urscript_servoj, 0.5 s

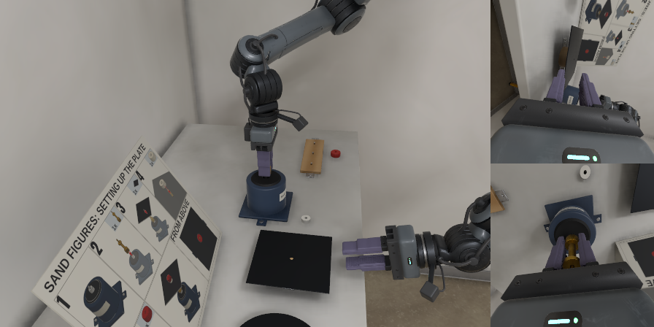R joints 37 20 -64 78 -78 -48 131, 402 -92 117, 0 0 -100, 0 100 0, 26. L joints -39 0 -27 71 34 41 -78, 195 128 61, 97 0 -24, 24 0 97, 30. Torso joints 633. Base. Camera 244 750 640, 21 -83 -51, -98 -21 -5
servoj([0.6386, 0.3428, -1.1170, 1.3613, -1.3649, -0.8384, 2.2888]) # right
rq_move(186) # right
servoj([-0.6796, 0.0086, -0.4789, 1.2390, 0.5949, 0.7200, -1.3585]) # left
rq_move(174) # left
set_torso([0.633])
set_base([0.000, 0.000, 0.0000])

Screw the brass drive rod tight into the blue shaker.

servoj([0.6403, 0.3441, -1.1183, 1.3653, -1.3677, -0.8368, 2.2860]) # right
rq_move(150) # right
